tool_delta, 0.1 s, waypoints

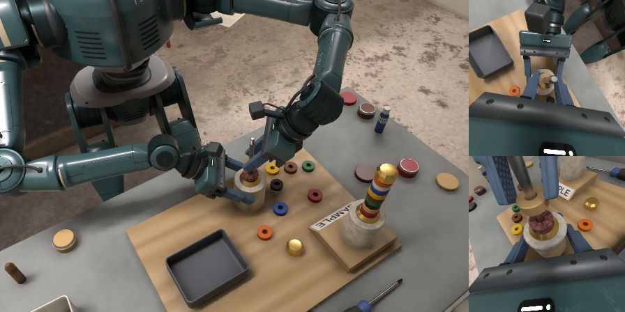R 33 715 543, 85 53 0, 0 -1 -100, 71. L 38 625 543, -56 83 10, 17 0 99, 30. Base. Camera 784, 0 75 66, 100 0 0

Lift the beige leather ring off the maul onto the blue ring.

R500501500500500501490 L545500434500500500470 B500500500
